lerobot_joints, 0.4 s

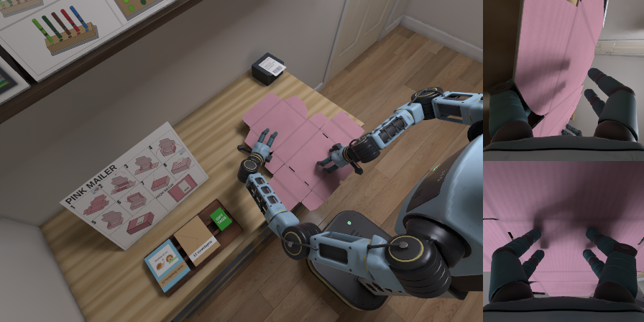R joints 41 31 -81 119 20 -91 -7, 389 -57 820, 43 -1 -90, 2 100 -1, 64, tips 19 -40 131, 19 40 131, -19 40 131, -19 -40 131. L joints 41 20 -41 53 104 -53 94, 617 55 855, 30 -85 -43, 9 -43 90, 69, tips 19 43 131, 19 -43 131, -19 -44 131, -19 43 131. Torso joints 718. Base. Camera 255 477 1774, 37 -27 -89, -71 -70 -8
{"right_j1.pos": 40.8, "right_j2.pos": 31.3, "right_j3.pos": -81.3, "right_j4.pos": 119.3, "right_j5.pos": 19.7, "right_j6.pos": -91.1, "right_j7.pos": -7.0, "right_grip.pos": 57, "right_thumb_x.pos": 18.7, "right_thumb_y.pos": -39.9, "right_thumb_z.pos": 130.7, "right_index_x.pos": 18.6, "right_index_y.pos": 40.4, "right_index_z.pos": 130.9, "right_middle_x.pos": -18.6, "right_middle_y.pos": 39.9, "right_middle_z.pos": 131.1, "right_ring_x.pos": -18.6, "right_ring_y.pos": -39.9, "right_ring_z.pos": 130.9, "left_j1.pos": 41.2, "left_j2.pos": 19.9, "left_j3.pos": -40.9, "left_j4.pos": 53.4, "left_j5.pos": 103.9, "left_j6.pos": -53.1, "left_j7.pos": 94.4, "left_grip.pos": 62, "left_thumb_x.pos": 18.6, "left_thumb_y.pos": 42.8, "left_thumb_z.pos": 131.2, "left_index_x.pos": 18.6, "left_index_y.pos": -42.7, "left_index_z.pos": 130.7, "left_middle_x.pos": -18.6, "left_middle_y.pos": -43.6, "left_middle_z.pos": 130.8, "left_ring_x.pos": -18.6, "left_ring_y.pos": 42.7, "left_ring_z.pos": 130.7, "t1.pos": 717.9, "forward.pos": 0.0, "left.pos": 0.0, "turn_left.pos": 0.0}

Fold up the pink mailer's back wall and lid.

{"right_j1.pos": 39.9, "right_j2.pos": 34.8, "right_j3.pos": -87.9, "right_j4.pos": 122.9, "right_j5.pos": -2.6, "right_j6.pos": -88.9, "right_j7.pos": -0.9, "right_grip.pos": 57, "right_thumb_x.pos": 18.6, "right_thumb_y.pos": -40.0, "right_thumb_z.pos": 130.5, "right_index_x.pos": 18.6, "right_index_y.pos": 40.3, "right_index_z.pos": 131.0, "right_middle_x.pos": -18.6, "right_middle_y.pos": 40.3, "right_middle_z.pos": 131.0, "right_ring_x.pos": -18.6, "right_ring_y.pos": -40.3, "right_ring_z.pos": 131.0, "left_j1.pos": 41.0, "left_j2.pos": 19.1, "left_j3.pos": -41.0, "left_j4.pos": 53.5, "left_j5.pos": 103.4, "left_j6.pos": -52.0, "left_j7.pos": 94.7, "left_grip.pos": 62, "left_thumb_x.pos": 18.6, "left_thumb_y.pos": 43.2, "left_thumb_z.pos": 131.2, "left_index_x.pos": 18.6, "left_index_y.pos": -42.9, "left_index_z.pos": 130.7, "left_middle_x.pos": -18.6, "left_middle_y.pos": -43.8, "left_middle_z.pos": 130.8, "left_ring_x.pos": -18.6, "left_ring_y.pos": 43.0, "left_ring_z.pos": 130.7, "t1.pos": 717.9, "forward.pos": 0.0, "left.pos": 0.0, "turn_left.pos": 0.0}
